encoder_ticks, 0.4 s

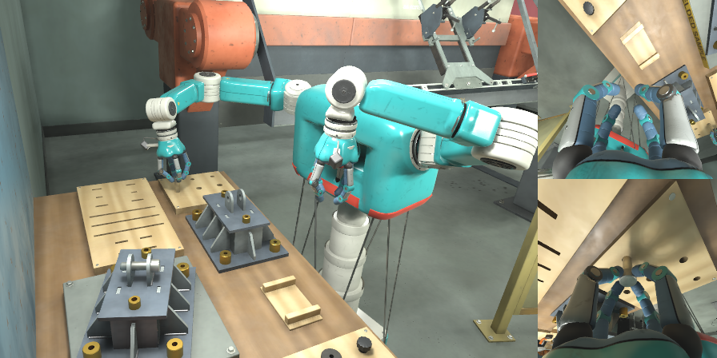R joints 74 65 -67 89 -77 88 49, 488 -300 49, -12 16 -98, -98 15 15, 19, tips 0 -16 123, 18 0 123, 0 17 123, -15 0 123. L joints 107 74 -77 103 -65 98 52, 429 277 240, 1 -1 -100, 100 -4 1, 32, tips 0 23 123, 23 0 123, 0 -23 123, -23 0 123. Torso joints 401. Base. Camera 992 789 616, -56 -71 -43, -80 60 7
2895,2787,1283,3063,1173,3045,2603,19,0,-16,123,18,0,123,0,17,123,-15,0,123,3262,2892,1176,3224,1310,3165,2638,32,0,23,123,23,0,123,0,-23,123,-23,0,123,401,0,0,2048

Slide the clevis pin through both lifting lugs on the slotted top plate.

2902,2787,1286,3062,1177,3053,2605,2,0,7,108,-15,0,99,0,-15,99,16,0,100,3262,2892,1176,3225,1310,3165,2638,32,0,23,123,23,0,123,0,-23,123,-23,0,123,401,0,0,2048
